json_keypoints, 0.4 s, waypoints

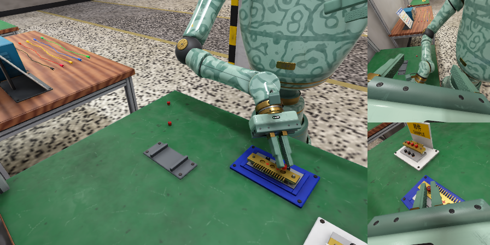R 513 74 68, 69 47 -55, 57 -82 0, 11. L 376 107 374, -22 -89 -40, -89 35 -30, 110. Camera 977 81 489, -70 -42 -58, -48 88 -6
{"right": {"points": [429.8, 16.8, 133.4, 503.9, 86.2, 67.7, 521.2, 61.0, 67.8]}, "left": {"points": [402.4, 214.3, 421.6, 318.2, 130.4, 354.5, 433.2, 84.3, 393.7]}}

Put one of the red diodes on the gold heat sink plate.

{"right": {"points": [429.3, 16.9, 131.3, 506.7, 81.7, 65.7, 518.0, 65.2, 65.7]}, "left": {"points": [402.4, 214.2, 421.6, 318.3, 130.3, 354.5, 433.3, 84.2, 393.8]}}
